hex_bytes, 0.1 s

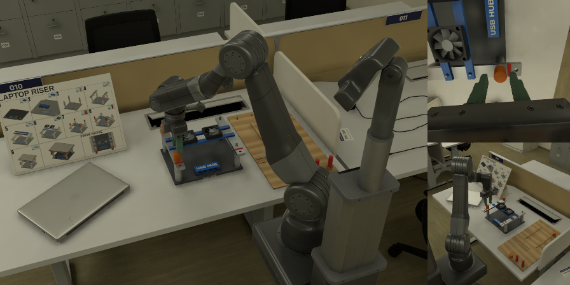R -144 1056 1362, 0 100 0, 35 0 -94, 37. Base. Camera 1213, -1 61 79, 100 2 0

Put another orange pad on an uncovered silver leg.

9327837C88027FF755AA0800800800
